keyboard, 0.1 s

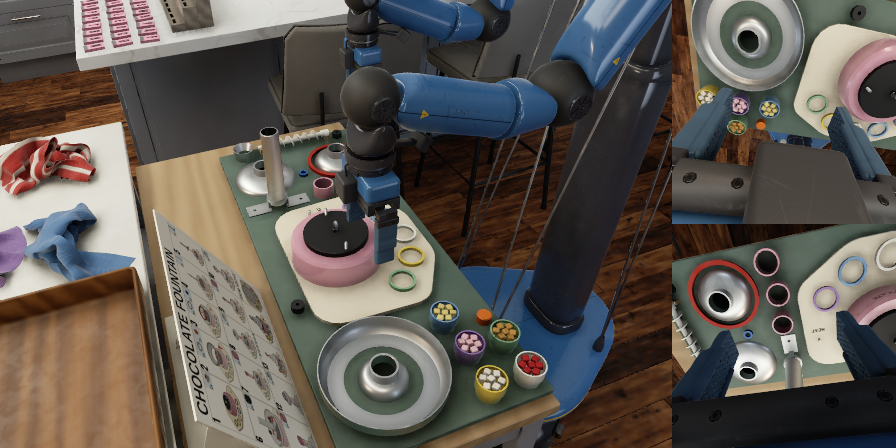R 40 571 1111, 0 100 0, 36 0 -93, 94. L 33 546 626, 0 100 0, -36 0 93, 94. Base. Camera 835, -2 64 76, 100 3 0

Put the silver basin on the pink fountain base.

R> a15 s5 L> d11 f5 s11 q3 x40
